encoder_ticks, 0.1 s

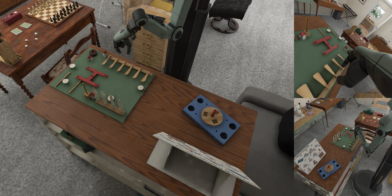R joints 30 7 126 -26 -109 39, 430 -277 1037, 0 9 -100, 14 -99 -9, 21, tips 19 28 149, 20 84 150, 8 52 90, -13 49 80. Torso joints 759. Base. Camera 1226 194 1851, -53 -20 -82, -38 92 2
2385,2124,3480,1751,804,2488,21,19,28,149,20,84,150,8,52,90,-13,49,80,759,0,0,2048

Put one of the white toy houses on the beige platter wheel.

2450,2156,3415,1733,817,2530,21,19,28,149,19,84,150,8,52,90,-13,49,80,759,0,0,2048
